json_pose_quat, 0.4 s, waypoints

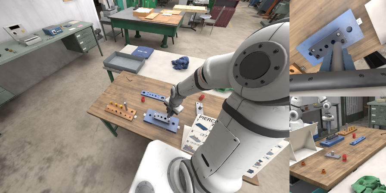R 360 161 168, -1 0 -100, -43 -90 0, 22. Base. Camera -8 182 767, 56 26 -78, 42 -91 0
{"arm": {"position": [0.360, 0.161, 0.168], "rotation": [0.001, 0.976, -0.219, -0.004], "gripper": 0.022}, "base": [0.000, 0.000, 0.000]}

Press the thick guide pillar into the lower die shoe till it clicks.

{"arm": {"position": [0.367, 0.108, 0.114], "rotation": [0.002, 0.940, -0.340, -0.003], "gripper": 0.000}}
